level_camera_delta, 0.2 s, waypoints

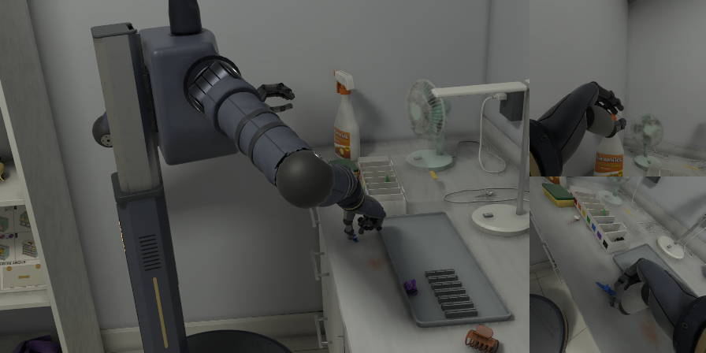R 160 727 1328, -15 97 21, 81 0 58, 9, tips 15 30 124, 15 64 125, 7 44 74, -10 40 66, -22 40 59. L 28 521 1758, 98 13 -16, -20 86 -48, 15, tips 15 -32 124, 21 -62 125, 4 -62 125, -13 -62 121, -28 -64 109. Base. Camera 753, -3 39 92, 100 8 0

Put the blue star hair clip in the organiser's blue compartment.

R499511501t500500500i499500500m500500499r500500500l500500500 L500500500500500500501t501500500m500500500l500500500 B500500500
